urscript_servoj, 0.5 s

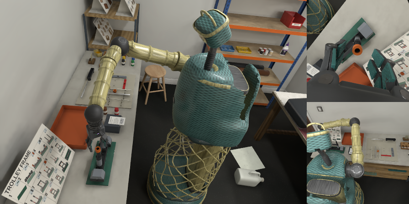R joints 108 -6 74 87 109 74 -33, 620 331 272, 0 1 -100, 86 50 1, 66. Torso joints 708. Base. Camera 399 1040 1223, -5 -75 -65, -99 -2 10
servoj([1.8775, -0.1024, 1.2942, 1.5107, 1.9040, 1.2894, -0.5752])
rq_move(104)
set_torso([0.708])
set_base([0.000, 0.000, 0.0000])

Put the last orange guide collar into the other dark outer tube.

servoj([1.9156, -0.0326, 1.3138, 1.5744, 1.9232, 1.3098, -0.5647])
set_base([0.000, 0.000, 0.0003])
